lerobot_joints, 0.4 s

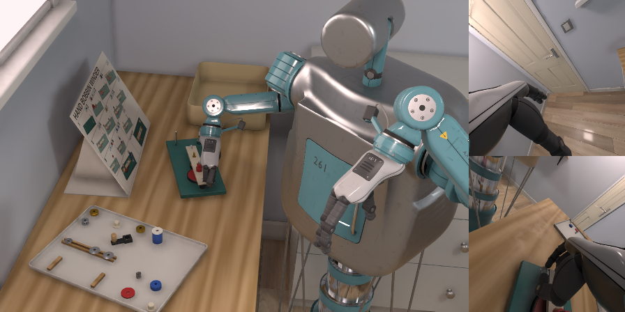R joints -48 17 53 110 87 -78 -86, 108 -460 35, 0 0 -100, 75 66 0, 6, tips 18 31 107, 18 61 109, 6 45 65. L joints 107 56 -52 116 84 -111 54, 426 267 504, 0 0 -100, -100 0 0, 96, tips 15 12 123, 21 -106 124, 4 -106 125. Torso joints 343. Base. Camera 1133 766 1188, -56 -62 -55, -76 65 5
{"right_j1.pos": -48.4, "right_j2.pos": 17.5, "right_j3.pos": 53.4, "right_j4.pos": 110.3, "right_j5.pos": 86.5, "right_j6.pos": -77.7, "right_j7.pos": -85.7, "right_grip.pos": 7, "right_thumb_x.pos": 17.8, "right_thumb_y.pos": 31.1, "right_thumb_z.pos": 106.9, "right_index_x.pos": 18.2, "right_index_y.pos": 60.7, "right_index_z.pos": 108.7, "right_middle_x.pos": 6.2, "right_middle_y.pos": 44.5, "right_middle_z.pos": 64.6, "left_j1.pos": 106.6, "left_j2.pos": 55.6, "left_j3.pos": -51.6, "left_j4.pos": 115.6, "left_j5.pos": 83.6, "left_j6.pos": -110.7, "left_j7.pos": 54.1, "left_grip.pos": 100, "left_thumb_x.pos": 15.2, "left_thumb_y.pos": 12.0, "left_thumb_z.pos": 123.1, "left_index_x.pos": 21.2, "left_index_y.pos": -105.7, "left_index_z.pos": 124.2, "left_middle_x.pos": 4.1, "left_middle_y.pos": -106.2, "left_middle_z.pos": 125.3, "t1.pos": 343.3, "forward.pos": 0.0, "left.pos": 0.0, "turn_left.pos": 0.0}

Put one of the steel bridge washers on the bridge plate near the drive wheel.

{"right_j1.pos": -48.8, "right_j2.pos": 19.6, "right_j3.pos": 55.4, "right_j4.pos": 111.7, "right_j5.pos": 88.1, "right_j6.pos": -79.1, "right_j7.pos": -82.9, "right_grip.pos": 0, "right_thumb_x.pos": 17.7, "right_thumb_y.pos": 34.4, "right_thumb_z.pos": 104.7, "right_index_x.pos": 19.1, "right_index_y.pos": 55.0, "right_index_z.pos": 106.1, "right_middle_x.pos": 6.2, "right_middle_y.pos": 44.5, "right_middle_z.pos": 64.5, "left_j1.pos": 106.6, "left_j2.pos": 55.4, "left_j3.pos": -51.7, "left_j4.pos": 115.6, "left_j5.pos": 83.5, "left_j6.pos": -110.8, "left_j7.pos": 54.1, "left_grip.pos": 100, "left_thumb_x.pos": 15.2, "left_thumb_y.pos": 12.0, "left_thumb_z.pos": 123.1, "left_index_x.pos": 21.2, "left_index_y.pos": -105.7, "left_index_z.pos": 124.2, "left_middle_x.pos": 4.1, "left_middle_y.pos": -106.2, "left_middle_z.pos": 125.3, "t1.pos": 343.3, "forward.pos": 0.0, "left.pos": 0.0, "turn_left.pos": 0.0}
